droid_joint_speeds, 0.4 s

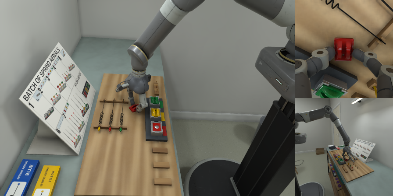R joints -4 63 -24 93 30 36 10, 616 -150 37, 2 -4 -100, 48 -88 4, 33, tips 0 -29 176, 30 125 157, 0 27 178, -30 123 159. Torso joints 917. Base. Camera 686 673 708, -12 -79 -60, -99 9 8

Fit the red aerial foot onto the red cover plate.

[0.00, 0.00, 0.00, 0.00, 0.00, 0.00, 0.00, 0.93, 0.000, 0.016, -0.004, 0.000, -0.010, 0.008, 0.000, -0.020, -0.004, 0.000, -0.010, 0.009, 0.000, 0.000, 0.000, 0.000]
